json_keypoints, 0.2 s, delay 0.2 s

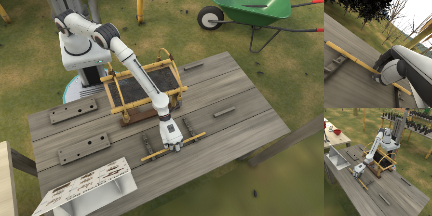R 825 408 37, 21 3 -98, 97 11 21, 13, tips 21 48 177, 34 83 178, 9 81 178, -14 57 94, -30 56 85. Base. Camera 1160 146 1189, -45 20 -87, 31 95 6
{"arm": {"points": [800.1, 404.6, 154.3, 809.3, 405.9, 33.5, 841.0, 409.5, 40.4], "thumb": [21.4, 48.5, 177.0], "index": [33.7, 83.3, 178.2], "middle": [9.2, 81.4, 178.2], "ring": [-13.9, 57.2, 94.0], "little": [-30.1, 55.5, 84.7]}, "base": [0.0, 0.0, 0.000]}

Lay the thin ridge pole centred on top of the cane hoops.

{"arm": {"points": [800.0, 404.5, 154.1, 815.3, 406.5, 34.6, 834.8, 408.7, 38.8], "thumb": [22.3, 62.3, 173.1], "index": [32.9, 75.8, 176.7], "middle": [8.3, 73.8, 175.5], "ring": [-13.9, 57.2, 91.0], "little": [-30.0, 55.5, 82.7]}, "base": [-0.1, 0.0, 0.000]}
